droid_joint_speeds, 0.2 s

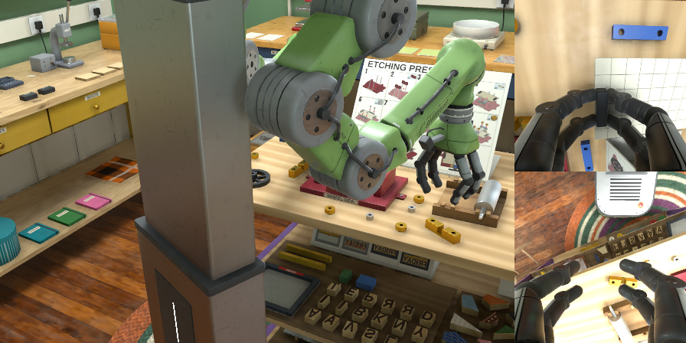R joints -4 -53 83 85 114 155 26, 346 -188 184, 0 0 -100, -3 100 0, 48, tips 18 -32 146, 18 32 147, -18 32 146, -18 -32 147. L joints 32 16 35 44 146 109 -47, 530 464 74, 10 3 -99, 93 34 10, 7, tips 19 13 146, 18 -10 145, -18 -10 145, -18 13 147. Torso joints 817. Base. Camera -522 -784 715, 51 74 -43, 81 -59 -4

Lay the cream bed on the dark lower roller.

[0.00, 0.02, 0.00, -0.03, 0.00, 0.00, 0.00, 0.62, 0.000, 0.000, 0.000, 0.000, 0.000, 0.000, 0.000, 0.000, 0.000, 0.000, 0.000, 0.000, 0.23, -0.76, 0.71, 0.45, -0.25, 0.59, -1.14, 1.00, 0.000, 0.000, 0.000, 0.000, 0.000, 0.000, 0.000, 0.000, 0.000, 0.000, 0.000, 0.000, 0.000, 0.000, 0.000, 0.00]
